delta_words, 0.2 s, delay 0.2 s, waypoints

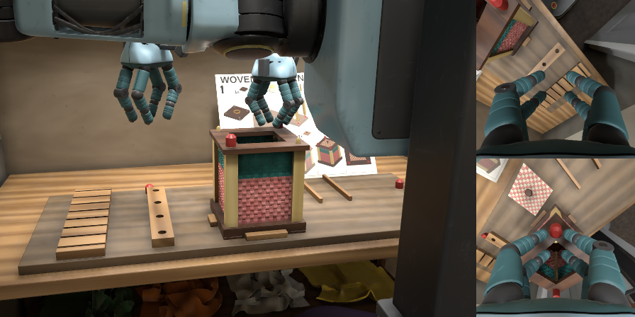R 73 199 957, 0 100 0, 84 0 -54, 22, tips 19 -19 131, 19 19 131, -19 17 130, -19 -17 130. L -152 160 818, 0 100 0, -54 0 -84, 30, tips 18 23 131, 19 -23 131, -19 -23 131, -19 23 131. Base. Camera 414, 0 28 96, 100 0 0

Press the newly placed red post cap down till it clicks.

R left 1 up 18 tipaway 0 close 22t500506498i500490497m500491497r500509497 L right 0 ccw 1 close 1t500500500i500500500m500500500r500500500 B500500500
